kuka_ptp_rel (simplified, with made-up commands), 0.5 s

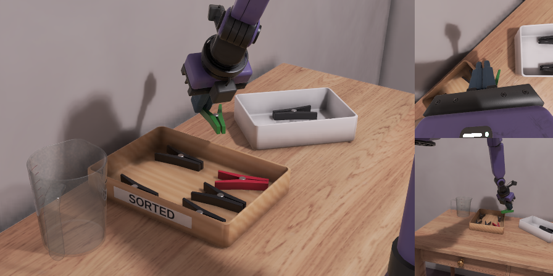R joints 29 -41 79 73 -133 13 -34, 681 26 98, 62 -3 -79, -5 -100 -1, 5. Camera -218 445 542, 80 -38 -46, -42 -91 2

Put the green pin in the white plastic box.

PTP_REL {A1 -13.41, A2 26.95, A3 1.22, A4 -4.56, A5 18.29, A6 -0.49, A7 -16.52}
GRIP(4.9)
